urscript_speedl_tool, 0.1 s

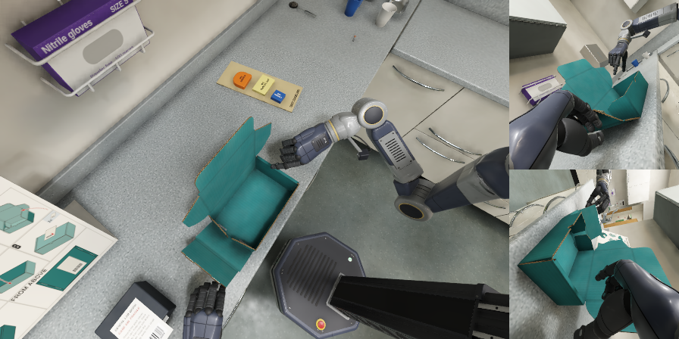R 121 572 298, -59 77 26, -59 -18 -79, 60, tips 15 -4 124, 15 98 125, 6 43 74, -10 41 66, -21 39 60. L -46 617 -52, 9 73 68, -10 68 -72, 6, tips 15 -36 124, 21 -57 125, 4 -58 125, -12 -58 121, -27 -61 110. Base. Camera 694, 6 91 40, 100 -6 0

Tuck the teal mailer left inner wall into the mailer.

speedl(in_tool([-0.001, 0.035, -0.006, 0.16, -0.37, -0.69]), a=5) # right
rq_move(96) # right
set_thumb([0.000, 0.000, 0.000]) # right
set_index([0.000, 0.000, 0.000]) # right
set_middle([0.000, 0.000, 0.000]) # right
set_ring([0.000, 0.000, 0.000]) # right
set_little([0.000, 0.000, 0.000]) # right
speedl(in_tool([0.000, 0.000, 0.000, 0.00, 0.00, 0.00]), a=5) # left
rq_move(239) # left
set_thumb([0.000, 0.000, 0.000]) # left
set_index([0.000, 0.000, 0.000]) # left
set_middle([0.000, 0.000, 0.000]) # left
set_ring([0.000, 0.000, 0.000]) # left
set_little([0.000, 0.000, 0.000]) # left
set_base([0.000, 0.000, 0.00])
